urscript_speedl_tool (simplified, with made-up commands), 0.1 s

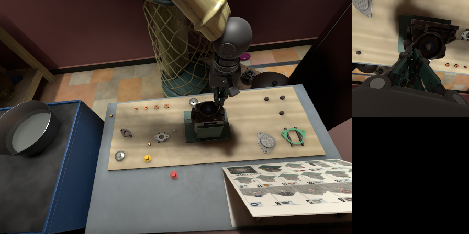R 102 491 337, 0 100 0, -99 0 12, 4. Camera 670, -9 87 48, 99 10 0

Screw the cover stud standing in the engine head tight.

speedl(in_tool([0.001, -0.025, 0.000, -0.05, 0.04, 2.04]), a=5)
rq_move(255)
